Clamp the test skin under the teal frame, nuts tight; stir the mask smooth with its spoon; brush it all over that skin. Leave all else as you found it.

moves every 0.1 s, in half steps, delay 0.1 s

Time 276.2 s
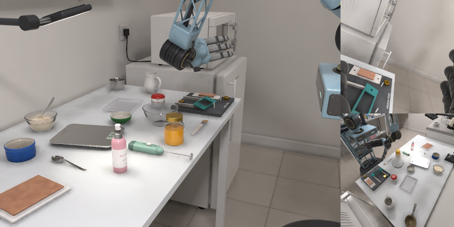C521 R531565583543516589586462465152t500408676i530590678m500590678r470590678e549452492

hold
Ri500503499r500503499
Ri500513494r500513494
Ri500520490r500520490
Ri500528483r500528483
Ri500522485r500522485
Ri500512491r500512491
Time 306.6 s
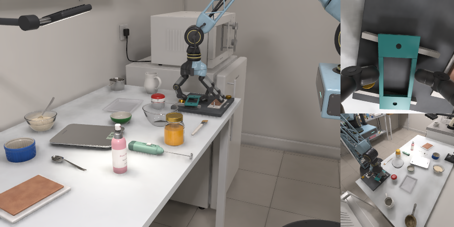C521 R523619610501600500598499481053t500461661i530625657m500537663r470624657e599464593

Rt500499501
R500500500t500500501
Rt500501499
Rt500503496m500498497
R500500500500502500500t500506496m500495497
Rt500501500m500499500
Rt500502501i500498501m500497501r500499501
Ri500495504m500496500r500495504
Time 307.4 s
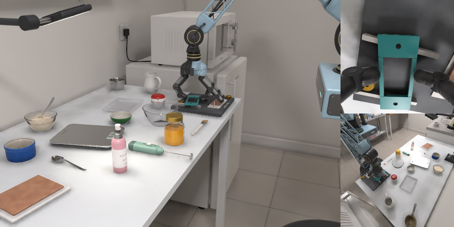C521 R523619610501600500598499480049t500463660i530625657m500535661r470624657e599464593

R500502500t500503500i500493506m500495499r500493506
Rt500503499i500492506r500493506
Ri500492506m500496498r500493506
R501500498500498500500i500492506r500495504
R503488499i500492505r500497502
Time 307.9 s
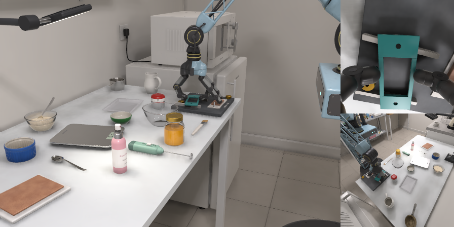C521 R523619610501600500598499480048t500463660i530616664m500534662r470617664e599464593

R509476501t500503498i500493505
R526466499499502502500t500504497i500495503m500495498
R547464495499506502500i500495503r500496503
R566468494500508500500t500505497i500494503m500493497r500493505
R577476491500508500500i500493504r500492505
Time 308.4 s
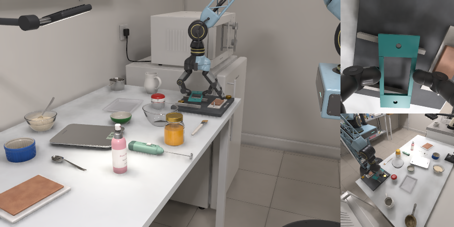C521 R528613610500600500598500479046t500464659i530607670m500533661r470613666e605459591

R581490492500510500500i500492504r500495503
R580502493500516500500i500493504r500496502
R563514495498522499500r500495502
R543518497498524499500
R522514499i500498501r500495503
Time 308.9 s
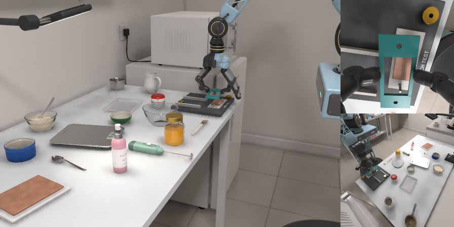C521 R548611608500600501594500467046t500464658i530597676m500534661r470604672e615450586

R507504500500506500500r500494503
hold
R500500500
hold
R498502499498500499500
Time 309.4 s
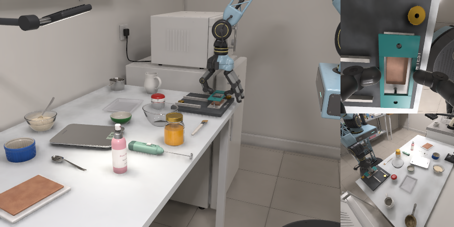C521 R551613608500600500592500460046t500464658i530595676m500534661r470596676e616450586

R498502499497500498500
R500506500497500498500
R499512502
R500512500
R500510500
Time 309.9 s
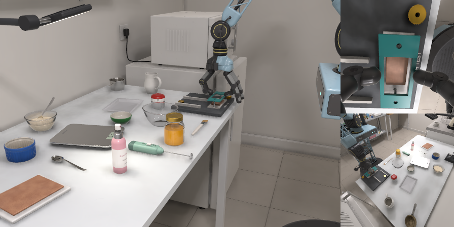C521 R550614608501600498592498460046t500464658i530595676m500534661r470596676e615452588

R500508500
R500510500
R500512500
R500514500
R500512500
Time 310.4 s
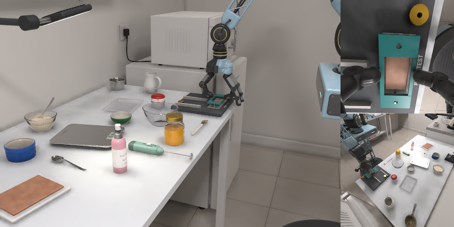C521 R550617608501600498592498460046t500464658i530595676m500534661r470596676e614454589

R500510500
R500508500
R500510500
R500508500
R500506500
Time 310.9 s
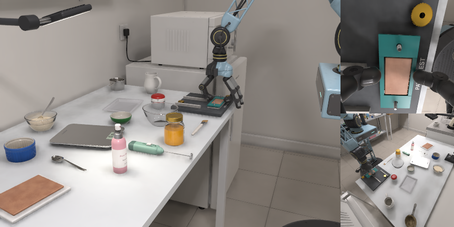C521 R550620608501600498592498460046t500464658i530595676m500534661r470596676e613455590

Rt500504499i500499500m500491496r500499500
hold
hold
R500504500498502499500t500502500m500496499
Rt500500499m500500501
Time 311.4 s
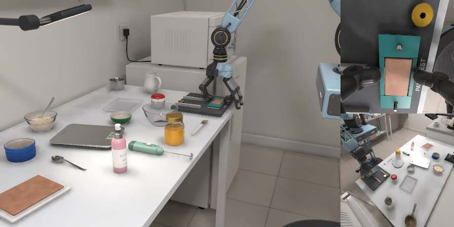C521 R550621608500600499592499460047t500464658i530594676m500534661r470595676e613455590

Rt500500501m500501501
R500502500t500499502m500501502
R502492501499498497500t500499502m500501502
R502480504e506488490
R511470513500494500500i500508497m500501501r500508497
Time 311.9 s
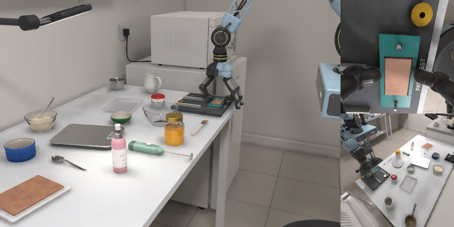C521 R550620608500600498592499460048t500464658i530594676m500535662r470595676e613455590

R523466525500488500500t500499501i500519490r500516492
R537468540500484500500i500522486r500517490
R541470549502480501500t500499501i500519487r500516489
R550476557502476501500t500499501i500513490r500514489
R553484561502474501500t500499501i500508494r500512491
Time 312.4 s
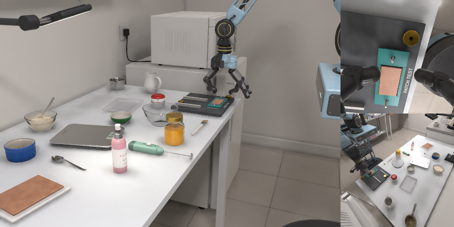C521 R556613615501600499595499469050t500463660i530613666m500536663r470610668e624452590

R536492542502484501500t500499501i500503497
R513498517i500503497r500504497
Ri500502498
R498500499500500500500
hold
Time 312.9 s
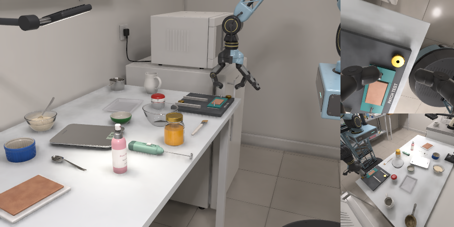C521 R564610625500600500598500483051t500462662i530624658m500536663r470625657e633452591

hold
R502520497500512500500t500501497m500499498
R503540495500524500500t500505496m500496497
R502550497500522500500m500496497
R501544498500514500500m500496498
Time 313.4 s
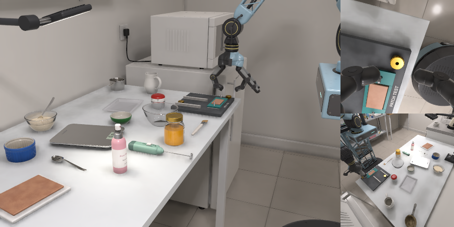C521 R565614624500600500597500475048t500463660i530624657m500535662r470625657e630454593

R503536499m500496499
R500526500m500496500
R498514499t500501501
Rt500502500m500499500
Rt500504500i500498502m500497499r500499501
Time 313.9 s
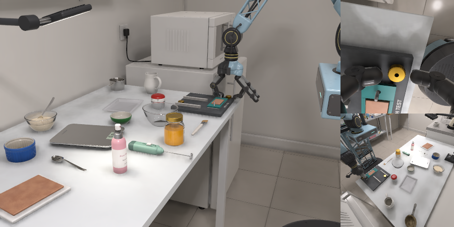C521 R565622624500600500595500469039t500466658i530624657m500529660r470625657e626459596

Rt500502500i500501500m500499500r500500499
Ri500499500m500498500r500499500
R500500500500502500500t500501500i500501499r500501499
Rt500504500m500496500
Rt500505500i500503497m500495500
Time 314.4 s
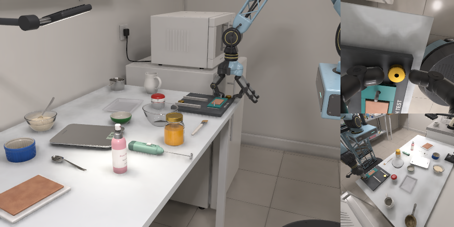C521 R565622624500600500595500469035t500469658i530623659m500527660r470621661e626458596

Rt500505500m500495500
Rt500504500m500495500
Rt500503500m500495500
Rt500503500m500495500
R501498498500498500500t500499499m500499499
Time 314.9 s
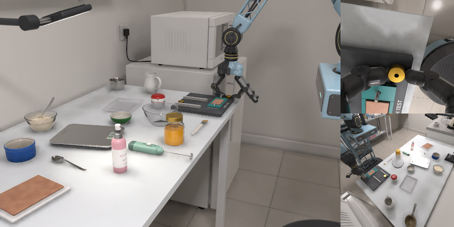C521 R565622624500600500595500468023t500474658i530621660m500521660r470623659e626458596

R501486498t500501498i500502498m500497498r500499500
R500472500500496500500t500503497i500497502m500494496r500495504
R497464498500486500500i500494505m500494497r500492507
R493462496500472500500t500505499i500493505m500494498r500493505e514482487
R490464494500458500500t500504499i500495504m500494498r500495504e517486491
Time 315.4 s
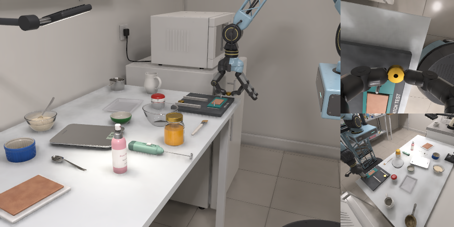C521 R565618624500600500596500473021t500475657i530615665m500519659r470615665e629456594

R486468492500448500500i500496503r500495503e523496500
R484480491500436500500i500494504r500493504
R484488491500428500500i500497502r500495503
R482494487500424500500r500494504
R482498487500424500500i500499501r500493504
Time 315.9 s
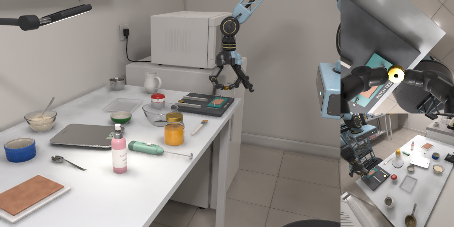C521 R561611622500600500597500524021t500475657i530607671m500519660r470606671e634455594

R481502489500426500500r500495502
R483502490500426500500
R485506489497430501500i500501499r500498501
R487510490497436501500r500495502
R490516494500446500500
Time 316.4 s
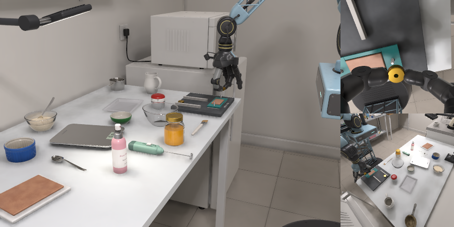C521 R557611619500600500560500580021t500475657i530606671m500519660r470600674e639462600

R491518495502456501500i500497502m500493497
R495512497500476500500
R500504500500492500500
hold
Ri500501499
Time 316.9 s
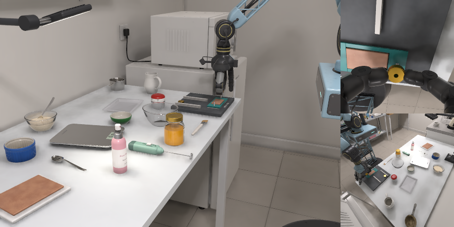C521 R555614618500600500532500595021t500475657i530605672m500519660r470595676e640468604

hold
R500502500i500500499
R501504503i500498501
R501506503i500496502
R502506501i500494503
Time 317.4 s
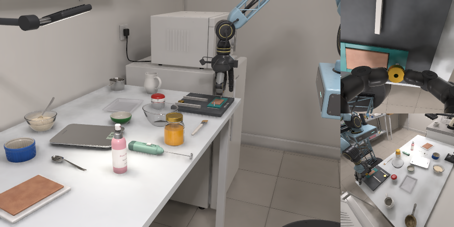C521 R555615618500600500532500595021t500475657i530604672m500519660r470595676e640468604

R500506500
R500506500
R500508500i500497501
R500510500
R500512500i500497501
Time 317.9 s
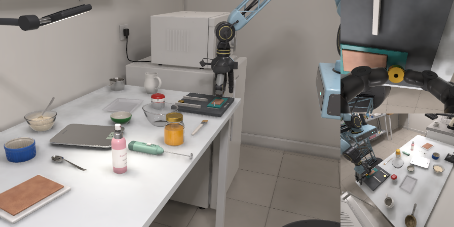C521 R555616619500600500532500595021t500475657i530598675m500519660r470595676e640469605

R500510500
R500508500
R500506500500504500500
R500504500500530500500e486488492
R501502498500558500500
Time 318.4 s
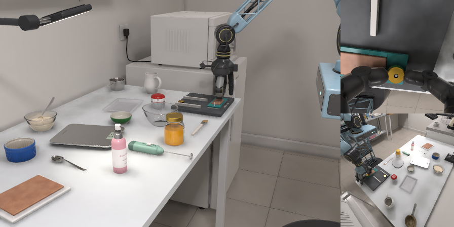C521 R555619619500600500533500594021t500475657i530595676m500519660r470595676e639470606

R501498498500574500500
R500498500500578500500
R500498500500576500500
R501498498500576500500
R501500498500576500500
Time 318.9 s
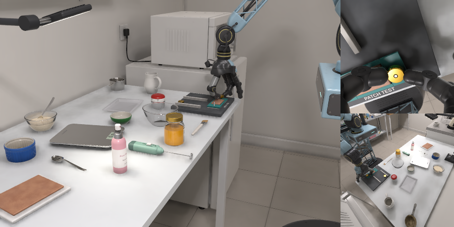C521 R556619618500600500578500563021t500475658i530595676m500519660r470595676e632464601

R500498500501576498500
R500498500501576498500
R500498500500576500500
R503498499500574500500e464478474
R503498499500574500500
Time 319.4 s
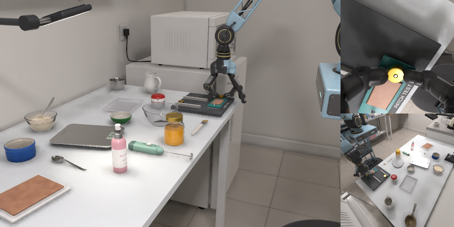C521 R555619618500600500600500491021t500475658i530595676m500518660r470595676e624459596

R501498498500576500500
R502498501500576500500
R500498500500576500500
R501498498500570500500
R503500499500544500500
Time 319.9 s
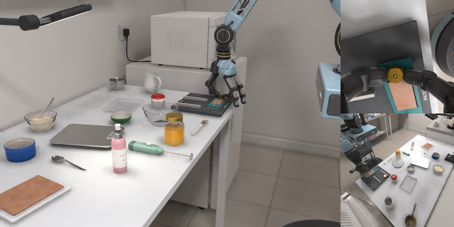C521 R555619617500600500571500429021t500474658i530595676m500518660r470595676e614454589

hold
R503498499
hold
Rt500503499m500496498
R503500499500500500500t500501499m500498499
Rt500499500m500501500
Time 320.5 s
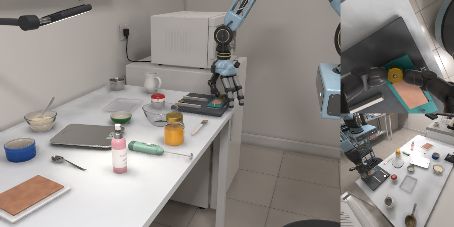C521 R555619617499600500555500417021t500474658i530595676m500518660r470595676e612453588

hold
R503498499t500499500m500501500
R497490498498498499500t500499500m500501500
R486480496498496499500t500497500m500503500
R467474493501494498500t500494500i500510495m500508500r500510495
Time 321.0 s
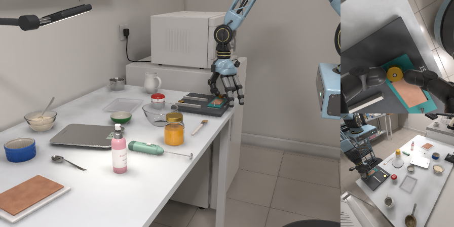C521 R555618617500600500555500417024t500472658i530595676m500520660r470595676e612453588

R448474486501494498500t500496500i500519489r500519489
R430478480498492499500t500499500i500520488m500506500r500520488
R422482480498490499500i500518488r500519487
R413488479498488499500i500511492r500513491
R406492478499488497500t500501500i500508493r500508494
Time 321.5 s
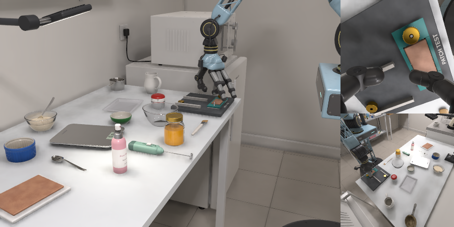C521 R539612613501600499561499421036t500469658i530618663m500528660r470618662e607452585

R405494477499488497500i500505496r500504497e440522495
R406494475498488499500e441524494
R407492476498488499500
R414494478498488499500
R444496486r500501499
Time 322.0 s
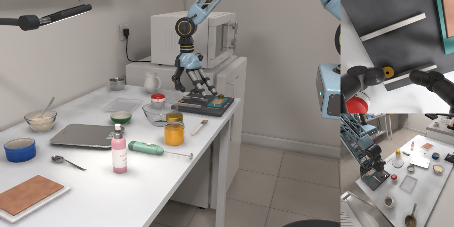C521 R514610607504600498570496428035t500470658i530625657m500528660r470624658e592459585

hold
hold
hold
R499510502500486500500
R501520503500474500500
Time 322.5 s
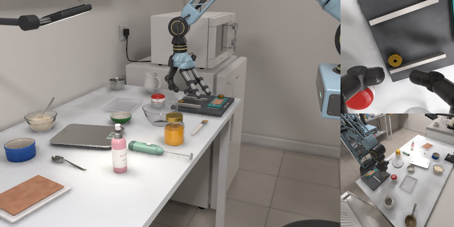C521 R509610605504600498571496430035t500470658i530624657m500528660r470623658e588461584

R502528504499468502500
R501528503499470502500
R501532503499478502500
R500534500500488500500
R500534500500494500500
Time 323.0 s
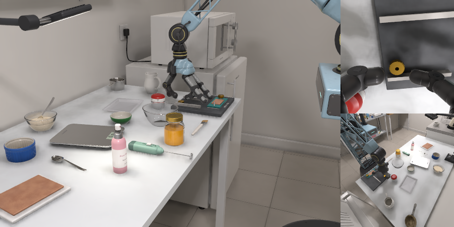C521 R509618606504600498586496450035t500470658i530624657m500528660r470623658e588467589

R498526499
R500514500
hold
hold
R501500498500502500500t500502500m500498500
R502500497t500505500m500495500
